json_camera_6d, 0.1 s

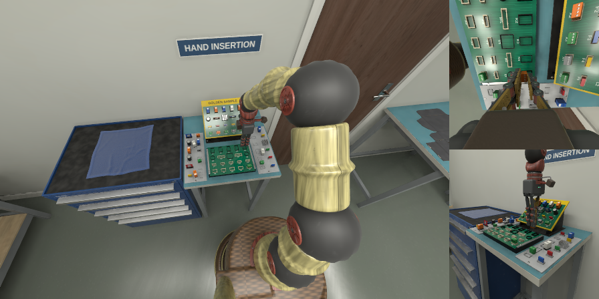R 104 -41 904, 1 54 84, -14 -83 54, 14. Camera 818, 0 -55 -84
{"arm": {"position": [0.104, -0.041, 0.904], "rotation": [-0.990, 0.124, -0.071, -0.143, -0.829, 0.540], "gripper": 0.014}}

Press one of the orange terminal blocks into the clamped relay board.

{"arm": {"position": [0.068, -0.003, 0.879], "rotation": [-0.991, 0.112, -0.072, -0.133, -0.831, 0.540], "gripper": 0.007}}
